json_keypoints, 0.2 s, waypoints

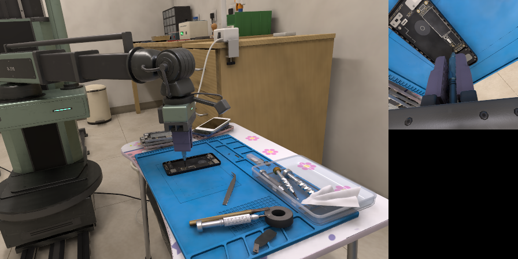R 623 416 67, 1 1 -100, 84 -54 0, 11. Camera 1170 236 303, -88 34 -33, 38 92 -7
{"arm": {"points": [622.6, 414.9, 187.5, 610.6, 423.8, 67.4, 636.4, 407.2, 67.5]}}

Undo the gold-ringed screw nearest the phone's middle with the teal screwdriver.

{"arm": {"points": [623.4, 415.3, 186.5, 613.8, 414.1, 66.5, 634.3, 417.5, 66.6]}}
